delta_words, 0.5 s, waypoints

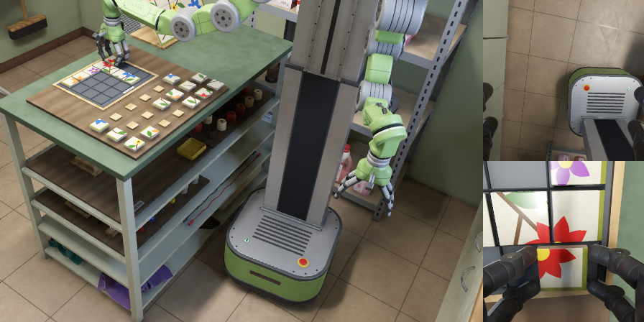R -413 990 1686, -7 100 4, -84 -8 54, 46, tips 18 -31 146, 18 30 147, -18 30 146, -18 -31 146. L 434 984 989, 0 100 0, -92 0 40, 126, tips 18 74 147, 18 -74 147, -18 -74 147, -18 74 147. Base. Camera 1034, 5 66 75, 100 -8 0

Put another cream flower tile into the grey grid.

R left 15 up 2 away 10 tipaway 2 tipleft 3 open 5t500498500i500503500m500503500r500498500 L right 0 B500500500
